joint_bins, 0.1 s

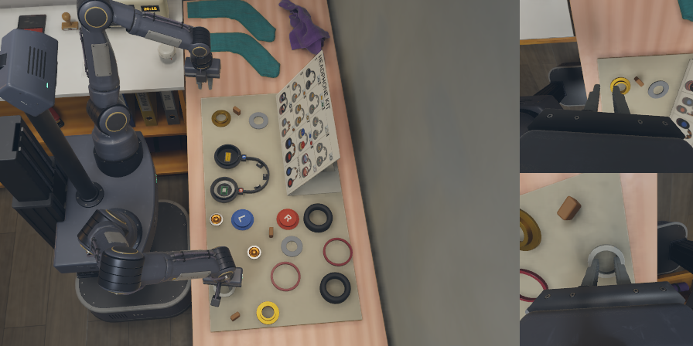R joints 40 25 27 115 -44 47 -63, 386 -325 29, 0 0 -100, -99 16 0, 27. L joints 30 6 18 112 -25 60 -98, 363 330 143, 0 0 -100, 99 -14 0, 23. Torso joints 460. Base. Camera 441 -787 1706, 4 44 -90, 100 -8 1

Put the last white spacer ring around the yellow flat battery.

121 126 130 131 129 128 136 69 128 128 128 128 128 128 128 53 128 128 128 128
